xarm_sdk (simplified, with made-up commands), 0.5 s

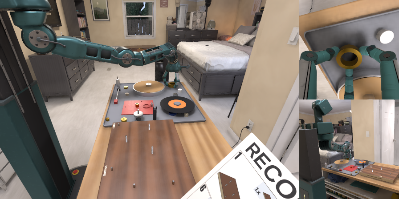R 672 278 26, 0 0 -100, -67 -74 0, 50, tips 0 -32 152, 29 16 152, -29 17 152. Base. Camera 445 -671 423, 7 88 -47, 100 -8 -1
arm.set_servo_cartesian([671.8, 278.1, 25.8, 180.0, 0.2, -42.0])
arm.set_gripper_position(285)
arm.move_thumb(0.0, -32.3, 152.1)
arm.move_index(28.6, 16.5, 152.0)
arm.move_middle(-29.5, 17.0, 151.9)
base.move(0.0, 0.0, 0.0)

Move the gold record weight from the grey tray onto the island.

arm.set_servo_cartesian([674.6, 206.6, 66.6, 179.7, 0.0, -49.2])
arm.set_gripper_position(200)
arm.move_thumb(0.0, -17.3, 146.7)
arm.move_index(9.4, 6.0, 144.4)
arm.move_middle(-10.4, 5.6, 144.3)
